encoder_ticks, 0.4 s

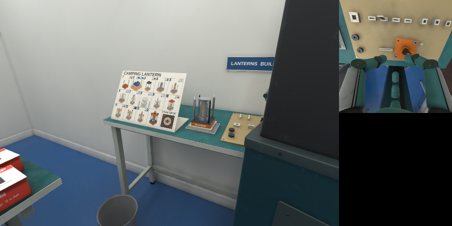R joints -22 -8 120 34 -88 128, 317 163 144, 0 1 -100, -17 -99 -1, 48, tips 0 -32 153, 28 16 153, -28 16 153. Torso joints 824. Base. Camera -408 41 370, 66 66 -35, 70 -72 -2
1798,1958,3415,2429,1043,3506,48,0,-32,153,28,16,153,-28,16,153,824,0,0,2048

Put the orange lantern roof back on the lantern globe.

1907,1932,3337,2464,1066,3361,48,0,-33,153,28,17,153,-28,16,153,824,0,0,2048
